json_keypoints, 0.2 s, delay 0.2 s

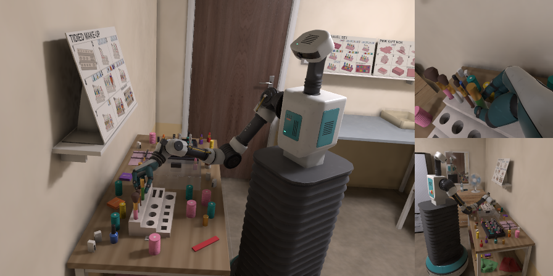R 641 -188 102, 25 77 -58, 95 -31 1, 3, tips 15 34 124, 16 59 125, 7 45 63, -10 43 56, -22 42 51. Base. Camera 958 749 751, -49 -78 -39, -86 51 8
{"arm": {"points": [610.5, -280.1, 171.8, 630.0, -184.1, 101.5, 652.0, -191.2, 101.7], "thumb": [15.5, 33.8, 124.2], "index": [15.7, 59.3, 125.2], "middle": [6.8, 44.6, 63.0], "ring": [-10.5, 43.0, 55.9], "little": [-22.1, 42.1, 50.7]}, "base": [0.0, 0.0, 0.000]}

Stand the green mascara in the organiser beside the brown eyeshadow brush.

{"arm": {"points": [610.4, -280.6, 160.5, 631.4, -185.2, 90.1, 650.5, -191.4, 90.3], "thumb": [17.0, 45.6, 120.8], "index": [17.6, 47.5, 121.2], "middle": [6.7, 44.7, 63.1], "ring": [-10.7, 43.2, 55.8], "little": [-21.4, 41.2, 51.3]}}
